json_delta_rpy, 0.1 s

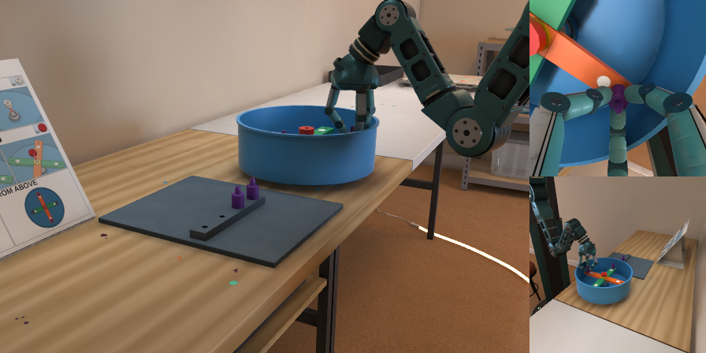R 407 223 100, 0 0 -100, -59 -81 0, 16, tips 0 -16 151, 15 9 152, -14 8 152. Base. Camera -633 684 370, 92 -24 -31, -25 -97 1

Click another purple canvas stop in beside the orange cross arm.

{"arm": {"grip": 0.01, "thumb": {"thumb_x": 0.0, "thumb_y": -7.0, "thumb_z": 3.7}, "index": {"index_x": 9.4, "index_y": 6.0, "index_z": 6.0}, "middle": {"middle_x": -10.2, "middle_y": 5.8, "middle_z": 7.4}}}
